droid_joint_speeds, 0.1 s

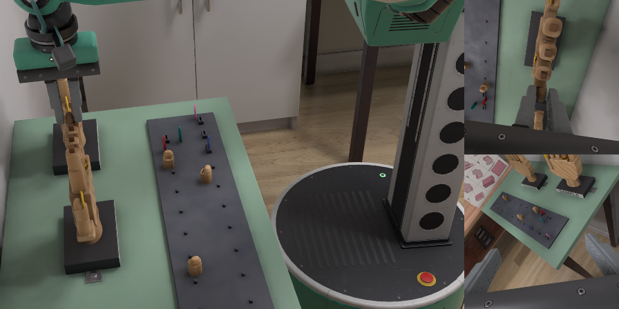R joints 89 44 -74 134 -104 50 -125, 457 8 261, 31 77 -55, 75 -56 -36, 110. L joints -52 136 40 68 123 -82 -74, 682 475 219, 0 0 -100, 99 11 0, 15. Torso joints 547. Base. Camera 515 1314 787, -7 -78 -62, -100 9 0

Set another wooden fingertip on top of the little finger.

[0.00, 0.00, 0.00, 0.00, 0.00, 0.00, 0.00, 0.00, 0.03, 0.00, -0.02, 0.05, -0.03, 0.00, 0.03, 0.77, 0.001, 0.000, 0.000, 0.00]
